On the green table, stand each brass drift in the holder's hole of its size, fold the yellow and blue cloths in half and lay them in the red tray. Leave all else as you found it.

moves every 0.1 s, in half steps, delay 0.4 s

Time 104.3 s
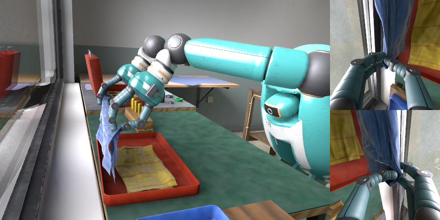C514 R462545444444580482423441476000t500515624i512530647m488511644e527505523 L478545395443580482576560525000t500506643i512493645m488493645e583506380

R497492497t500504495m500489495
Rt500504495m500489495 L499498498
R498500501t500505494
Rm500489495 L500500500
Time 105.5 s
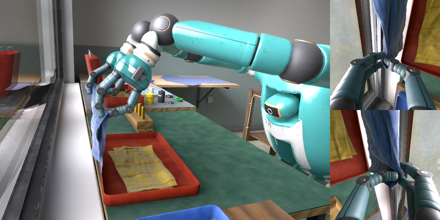C514 R456537442446582482421443475000t500515620i512530647m488508641e530501512 L472537393446582483579557525000t500506643i512493645m488493645e576501391

R520528509499500506500t500505494 L523528506499500506500
R531538510498500508500e486514550 L533538508497500505500
R538544511499500506500 L536544511497500505500
R542550514499500506500t500505495 L540548514498500508500
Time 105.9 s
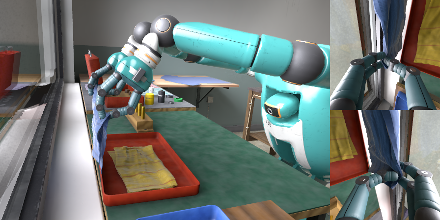C514 R457539442446582482422443475000t500515620i512530647m488508641e530501513 L473538394446582483578557525000t500506643i512493645m488493645e577502390

R542552514497500505500m500489495 L540550512499500506500
R540548514497500503500t500504495 L540548512
R542544514500500500500 L542546514
R544544515503500497500 L544544515501500496500
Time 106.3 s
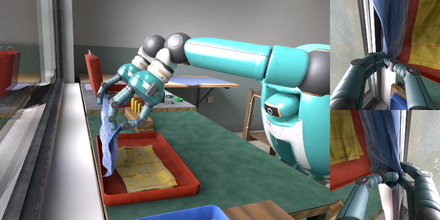C514 R464547445442579481425439475000t500516619i512530647m488508641e527504523 L480547396442579481575561524000t500506643i512493645m488493645e583506381

R544542515504500493500m500489494e498510516 L544544513502500492500
R544542515503500488500e499508514 L544542513505500489500
R544538515503500488500 L544540513505500489500
R542536514503502488500t500505494 L542536514503500488500
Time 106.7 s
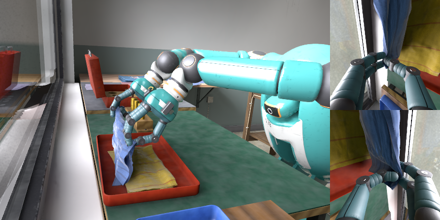C514 R473557448440578481426437476000t500515619i512530647m488508641e526510531 L489557399440578481574563524000t500506643i512493645m488493645e589510373

R538534513503502486500m500489494 L538534513503500488500
R533526510503500488500 L533526510503500488500
R529522509504500491500 L529522507503500488500
R523516508504500493500t500505496 L521516505502500492500
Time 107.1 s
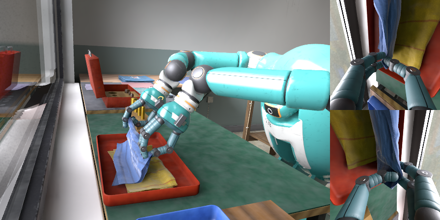C514 R483566451446582483422443474000t500515619i512530647m488507640e526512534 L499566402446582483578557525000t500506643i512493645m488493645e592513370

R516510504501500494500 L514510503501500494500
R506504501 L508506502
Rt500504495
R500500500
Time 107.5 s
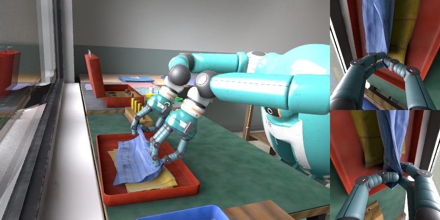C514 R490572453452587485417450473000t500516618i512530647m488507639e526515536 L506571404453587485583550526000t500506643i512493645m488493645e593515369

Rm500489494
hold
R498498500t500504495 L498498500
R492496498 L494494499500500502500
R484490496500500502500t500505494 L486488497
R475484494497500503500m500490494 L479484493499500504500
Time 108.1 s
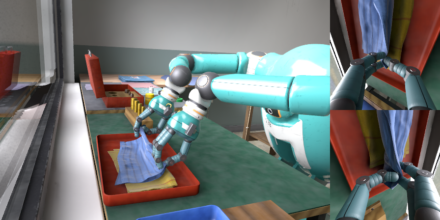C514 R492573453454588486417452473000t500516618i512530647m488507639e526515536 L507573405454588485584548527000t500506643i512493645m488493645e594515368

R467478490497500505500t500505495 L471478491499500506500
R460474488499500506500e500484490 L466472489499500506500
R454470487499500506500t500504496m500490494e500482482 L462468487499498506500
R452468486497500505500t500504497e500486482 L460466486499500506500
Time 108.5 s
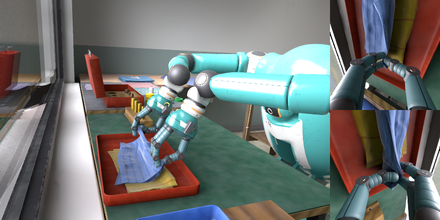C514 R489571453453587485417451473000t500516618i512530647m488507638e526515536 L505571404453587485583549527000t500506643i512493645m488493645e593515369

R450466484497500505500 L460464486499500506500
R450466484499500506500t500504495m500490494 L460464486499500506500
R450464484t500503496 L460462486499500506500
R450464484499500504500 L460464486
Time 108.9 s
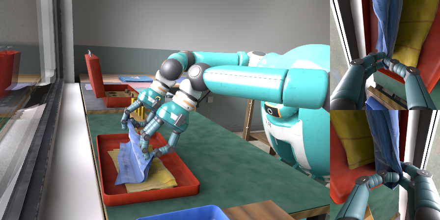C514 R480565450450585484419447474000t500516617i512530647m488507637e526512533 L497565402450585484581553527000t500506643i512493645m488493645e591513371

R452466486497500503500t500503495 L462466487499500504500
R459472490497500503500t500504495m500490494 L468472488
R469478490499500504500t500504495 L477480492497500503500
R481486495m500490494 L485486494
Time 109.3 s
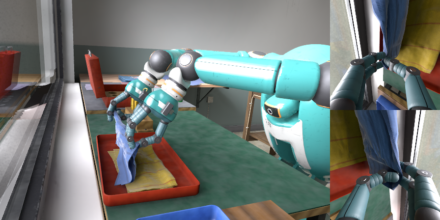C514 R469558446447583483421445474000t500516617i512530647m488507636e526510527 L488557399447583483579556526000t500506643i512493645m488493645e587510374

R494498499 L495496497
R503506503t500504497m500490494 L506504501
R517520506 L519518505
R528532511500500498500t500504498 L529528507500500498500
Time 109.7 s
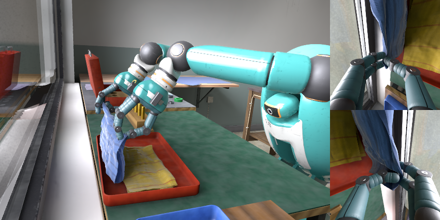C514 R461552444445582482422443475000t500517615i512530647m488506635e527508521 L482551397445582482578558525000t500506643i512493645m488493645e584508379

R536540513t500504499e493510527 L534534511
R538540513500500498500m500490494 L538536513501500496500
R540544514499500496500t500503500 L540538512
R540544514m500490494 L540538512501500496500
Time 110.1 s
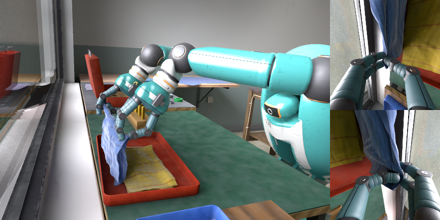C514 R463555444445582482422443475000t500517615i512530647m488506635e527509521 L484553397445581482578558525000t500506643i512493645m488493645e585508378

R538542513501500496500t500503497 L538536511
R536538513501500494500m500490494 L536534511503500497500
R534534511501500494500 L534532511503500495500
R534530511501500494500 L533528510502500492500
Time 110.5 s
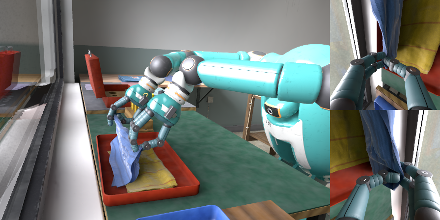C514 R472564447447583482421444475000t500518616i512530647m488507635e526512528 L492561400446583483579556525000t500506643i512493645m488493645e589511373

R532526512502500492500t500503498m500490494 L530524512502500492500
R528524511502500490500t500503499 L529524509502500492500
R523518506502500492500 L523520508502500492500
R516512504t500503500e500498502 L516512504501500494500
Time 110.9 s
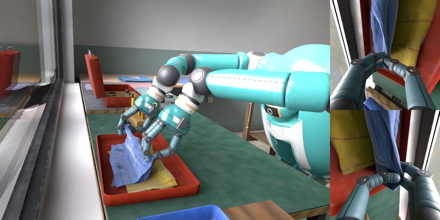C514 R480572449450585483419447474000t500518615i512530647m488507634e526516532 L500568403449585484580553526000t500506643i512493645m488493645e592514370

R507506504500500498500t500502501 L508506502
R504502501t500502500m500490494 L504502501
Rt500502497
Rt500502496m500490494
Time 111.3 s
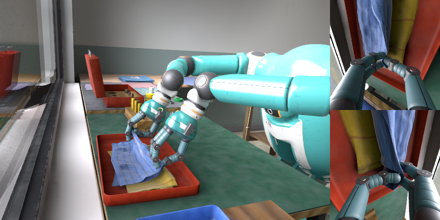C514 R485576451454588485417452473000t500518615i512530647m488507634e526518534 L506573404454587485583549527000t500506643i512493645m488493645e593516369

Rt500500499m500492497
Rt500489513i500495501m500495501
Rm500495501
Rt500489513i500494501m500495501
Rt500488512i500493500m500497501
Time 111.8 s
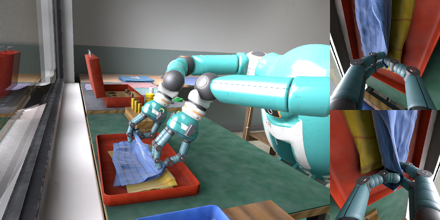C514 R486577452455588485417452473000t500517615i512530647m488507634e526517534 L507573405454588486583548527000t500506643i512493645m488493645e594516368

Rt500488512i500492500m500498502
Rt500487512i500492500m500500502
Rt500487511i500492499m500501502
Rt500486511i500492499m500502503
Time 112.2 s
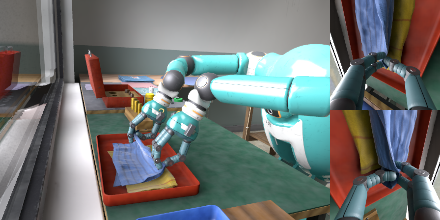C514 R486577452455588485417452473000t500512621i512525648m488505638e526517534 L507573405454588485583548527000t500506643i512493645m488493645e594516368

Rt500487509m500502503
Rt500487507m500502502
Rt500490506m500503502
Rt500491507
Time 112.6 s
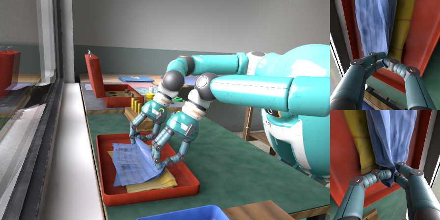C514 R486577452455588485417452473000t500502629i512516647m488507643e526517534 L507573405454588485583548527000t500506643i512493645m488493645e594516368

Rt500494505
Rt500494505
hold
Rt500497502
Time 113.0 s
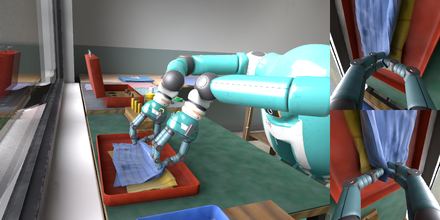C514 R486577452455588485416452473007t500487639i512511647m488510646e526517534 L507573405454588485583548527000t500506643i512493645m488493645e594516368

hold
R502502500502500499500 Lt500496497i500504498m500503498
R506502501 L502500500t500510501i500491501m500491501
R513500505501500496500 L504500501t500520502i500482501m500482501
R517498506502502492500 L506500501500500498500t500521503i500480502m500481502
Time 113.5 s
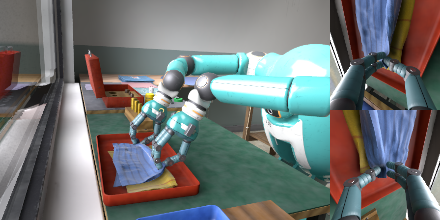C514 R486577452455588485417452473013t500481645i512511647m488511646e526517534 L507573405454588485583548527000t500506643i512493645m488493645e594516368

R521498507504502491500 L508498502t500514502i500487501m500487501
R523496506504500491500 L508498502500500498500t500505501m500495501
R525492508502500490500 L508498502501500496500t500501500
R525488508503500488500 L507494504501500496500
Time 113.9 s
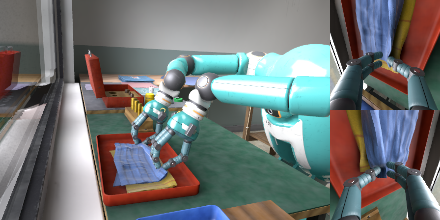C514 R488577452457589486415454472013t500481645i512511647m488511646e526517534 L507573405454588485583548527018t500518644i512483646m488483646e594516368

R525480508505500489500 L509486504501500494500
R523470508504500493500 L513476505501500494500
R521458507 L516464504501500494500
R516460504 L514466503501500494500
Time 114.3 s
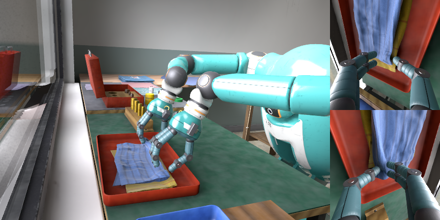C514 R494576454463592488412461472014t500480646i512511647m488511646e526516535 L509573405456589486585546528035t500527646i512475647m488474647e594515368

R508478502
hold
L500502500
hold
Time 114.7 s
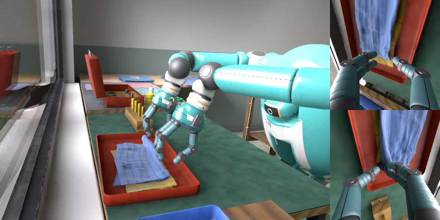C514 R498568456467594490411466471015t500480646i512511647m488511646e525513536 L512567406460591487586542528035t500527645i512474647m488474647e594512368

Rt500509500i500505499m500506500 L500500500
Rt500517493
R500500500t500518491i500506499m500507500
Rt500518490i500508500m500508500
Rt500516490i500508501m500508501
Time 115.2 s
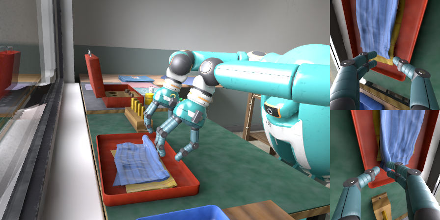C514 R499567456467594490411466471015t500480646i512511647m488511646e525512536 L512566406461591487587541528035t500527645i512474647m488474647e595511367

Rt500513491i500507501
Rt500512491m500503500
Rt500510493
Rt500508495
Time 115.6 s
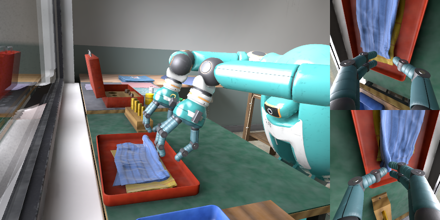C514 R499567456467594490411466471003t500498638i512517646m488518646e525512536 L512566406461591487587541528035t500527645i512474647m488474647e595511367

Rt500505494i500501500
Rt500502497
Rt500499499
Rt500499499
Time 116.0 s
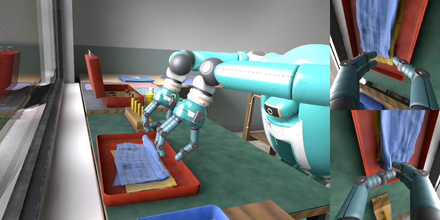C514 R499567456467594490411466471000t500515627i512523647m488524647e525512536 L512566406461591487587541528035t500527645i512474647m488474647e595511368

R498500500 L502496500t500506500i500494500m500494500
R495500497501500494500t500500498 L508488502t500514500i500486500m500486500
R488502491503500488500t500501498 L513476505500500498500t500522500i500478500m500478500
R475504484507500481500t500501497 L523462508
R466508479509500473500t500501497 L534450511501500496500
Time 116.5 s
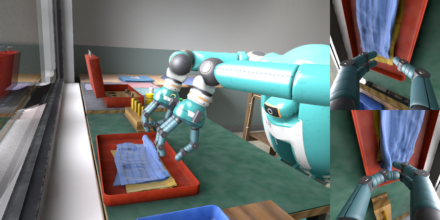C514 R499567456467594490411466471000t500518623i512524647m488524646e525512536 L512566406461591487587541528035t500527645i512474647m488474647e595511368

R466514479510500469500t500501497 L547444511503500495500
R475524484507500473500t500501497 L555446509504500491500
R489532493504500484500t500501497 L562452507505500489500
R503534503501500494500t500500498 L566458506503500486500
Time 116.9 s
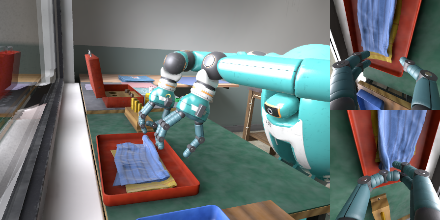C514 R496568454475597493408474470000t500519620i512524647m488524646e526512531 L515561407462591487587540528072t500545646i512456647m488456647e596508367

R517524506500500498500 L568460507503500486500
R527512509t500499498 L561464505505500487500
R531504510 L545474503505500489500
R531500510t500500498 L526486502
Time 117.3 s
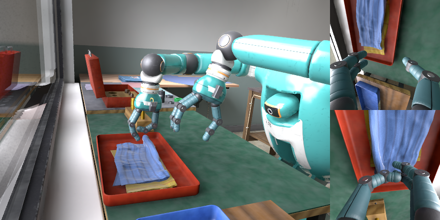C514 R491572451494600498405494469000t500520616i512524647m488524646e528515519 L527549409467594490589535529080t500549645i512452647m488452647e600502364

R531500510t500501497 L512494503
R531500510t500501498e497494522 L504498501
R530500512t500500499
R531496510t500500501
